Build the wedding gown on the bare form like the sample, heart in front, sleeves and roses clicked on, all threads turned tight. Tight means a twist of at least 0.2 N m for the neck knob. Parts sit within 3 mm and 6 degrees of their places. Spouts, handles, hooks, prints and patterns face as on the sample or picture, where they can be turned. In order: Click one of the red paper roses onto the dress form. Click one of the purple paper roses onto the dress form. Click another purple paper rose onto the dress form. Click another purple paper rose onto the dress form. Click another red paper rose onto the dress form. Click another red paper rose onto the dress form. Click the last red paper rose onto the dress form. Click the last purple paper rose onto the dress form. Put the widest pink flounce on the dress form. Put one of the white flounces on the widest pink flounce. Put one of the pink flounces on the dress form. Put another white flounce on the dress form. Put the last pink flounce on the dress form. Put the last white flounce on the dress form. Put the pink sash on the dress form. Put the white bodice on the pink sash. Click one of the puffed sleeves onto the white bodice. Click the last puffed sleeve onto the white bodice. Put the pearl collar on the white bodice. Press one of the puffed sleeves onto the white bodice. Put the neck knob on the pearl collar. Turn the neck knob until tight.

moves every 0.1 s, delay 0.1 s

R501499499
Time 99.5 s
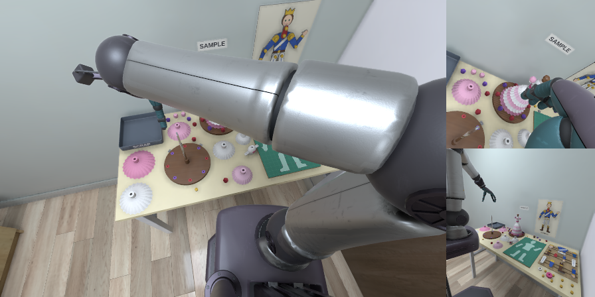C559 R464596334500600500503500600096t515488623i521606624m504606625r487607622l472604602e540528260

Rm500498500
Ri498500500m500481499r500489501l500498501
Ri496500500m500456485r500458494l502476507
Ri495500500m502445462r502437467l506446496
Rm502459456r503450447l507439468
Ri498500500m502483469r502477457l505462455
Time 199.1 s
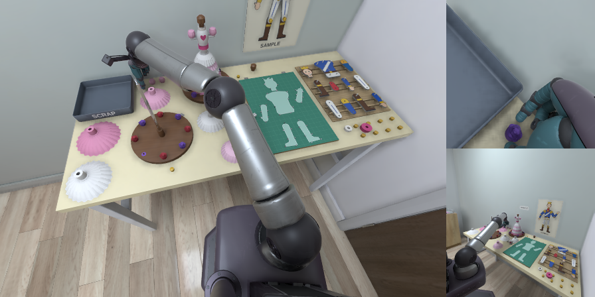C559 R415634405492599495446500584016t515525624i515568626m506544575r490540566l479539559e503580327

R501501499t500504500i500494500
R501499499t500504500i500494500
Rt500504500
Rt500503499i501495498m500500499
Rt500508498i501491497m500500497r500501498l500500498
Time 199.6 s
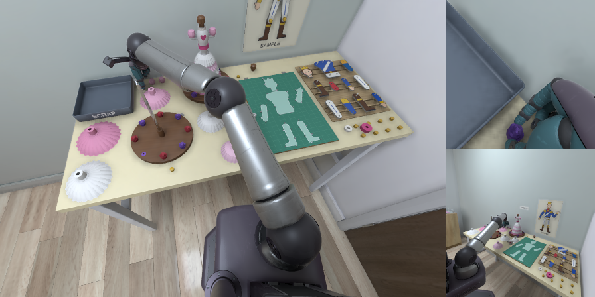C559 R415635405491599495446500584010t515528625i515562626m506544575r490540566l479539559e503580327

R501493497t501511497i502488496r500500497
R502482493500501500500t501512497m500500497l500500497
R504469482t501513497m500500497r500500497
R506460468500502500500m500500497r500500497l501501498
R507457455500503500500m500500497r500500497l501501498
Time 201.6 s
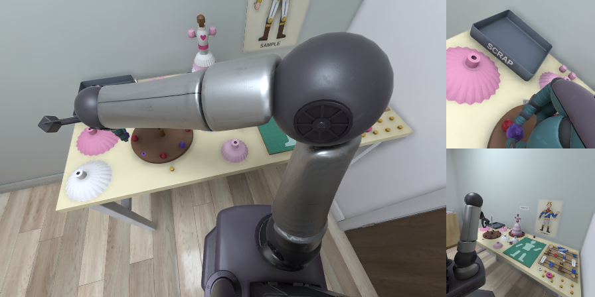C559 R429616325490599497462499592009t515529625i516561625m507545563r490542556l478542551e526533279

R520520488500502499500
R511511495500501500500
R505504498
hold
hold
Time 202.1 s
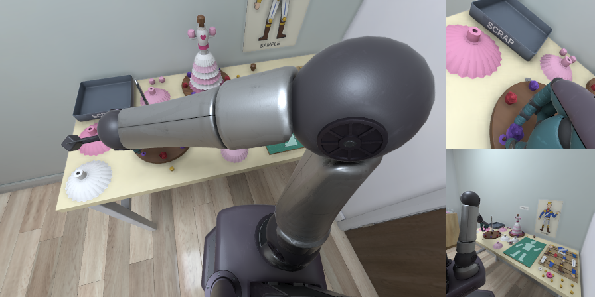C559 R436622321491599497464500593009t515529625i516561625m507545563r490542556l478542551e529531274

hold
R501506500t502514496i502487496
R501513500t502516495i502485495
R501518500r500501500
R501517500
R501514500i503484495
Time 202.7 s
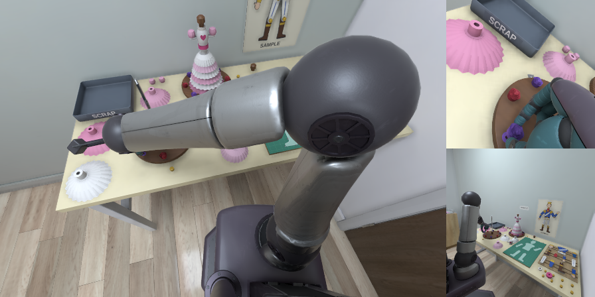C559 R436627321491599496464500593009t516530624i515561625m507545563r490543556l478542551e528531275

R501511500
R500509499
R501509499
R501509500
R501509500
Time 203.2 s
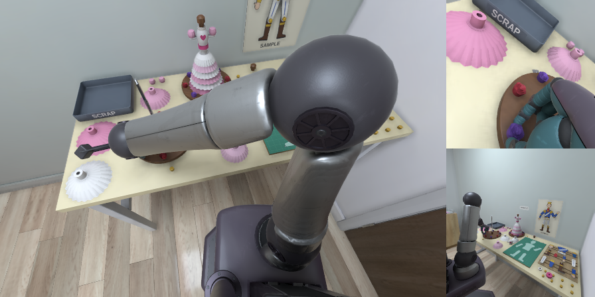C559 R436631321490599497464500593009t515530624i516561626m507545563r490543556l478542551e525532277

hold
R501508499
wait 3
R501502499
R501498499
R501497499
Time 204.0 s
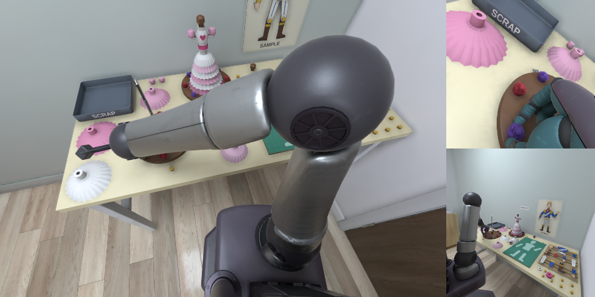C559 R436632321490599497464499593009t515529624i516561626m507545563r490543556l478542551e525532277

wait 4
R500498500
hold
hold
R501497499t501512497i501488496
Rt500504499i500496499
R501496499t500499500i500501500
R500494499
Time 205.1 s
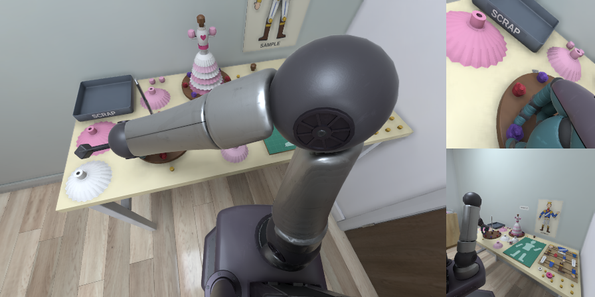C559 R436631321491599496464500593010t515529624i516561626m507545563r490543556l478542551e525532277

R497489499t500497500i500502500
R492484500499501501500t500495500i500504500
R478481502498501505500t500492500i500511500m500498503r500498504l500498504
R463480506497502509500t500495500i499509499m500499504r500499503l500499503
R451483514496503512500t500497500m500498507r500498507l501498506
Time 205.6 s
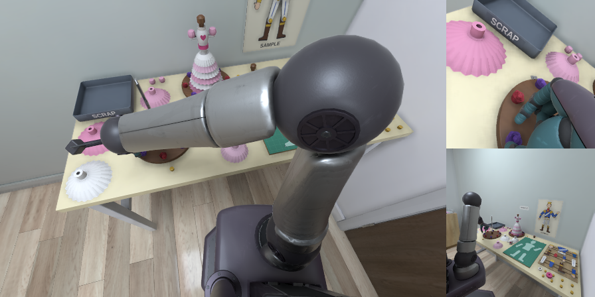C559 R433626321489599496465500594018t515523624i516567626m507545564r490543557l478542551e526532277

R445486522495504514500m500499507r500500504l500500503e474515530
R444487530495504515500m500500506r500500504l500500503e473518534
R445487534495504516500m500501504r500500502l500500502
R446487533495504516500r500500502
R448489529496504515500
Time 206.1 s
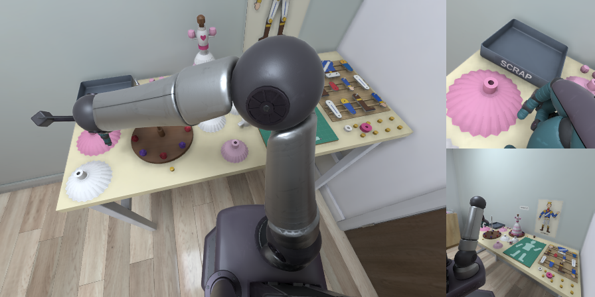C559 R410620330470595490469500595023t515521624i515573625m507543573r490541564l478540557e516538288

R457493521497503512500r500499501l500500501
R468498514498502509500r500499501
R482500507
R492500502500501503500r500500501l501499501
hold
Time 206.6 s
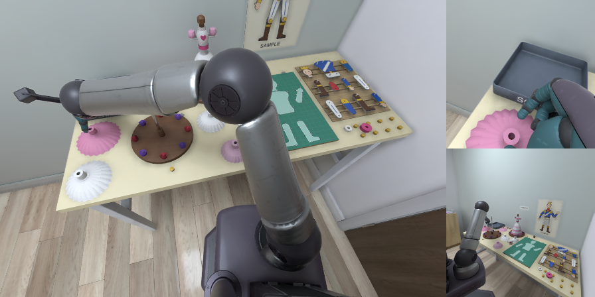C559 R392618339455588487473501596023t515520624i515573625m507544574r490540565l478540559e506546296

hold
hold
R501507498
R502515498
R502521498
